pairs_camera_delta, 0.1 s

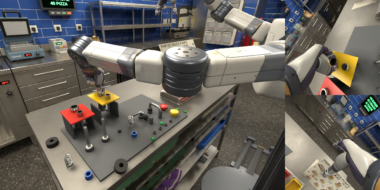R 135 -466 871, 0 89 45, -86 -23 46, 96, tips 15 -12 123, 21 106 124, 4 106 125, -13 107 122, -28 104 102. L -184 -14 666, 0 89 46, 11 45 -89, 23, tips 16 -28 124, 24 -67 125, 5 -65 124, -10 -41 56, -22 -41 51. Base. Camera 421, 0 -89 -45

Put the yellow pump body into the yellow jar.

R: position x=+1 y=+0 z=+0 rotation rx=+0.0 ry=+0.0 rz=+0.1 | L: position x=+19 y=-59 z=-17 rotation rx=-0.1 ry=-0.1 rz=+0.0 grip=-15 thumb thumb_x=+2 thumb_y=-27 thumb_z=-10 index index_x=-2 index_y=+15 index_z=-4 middle middle_x=+0 middle_y=+13 middle_z=-5 ring ring_x=+0 ring_y=-1 ring_z=-1 little little_x=+0 little_y=-1 little_z=-1 | base forward=+0 left=+0 turn_left=+0.0
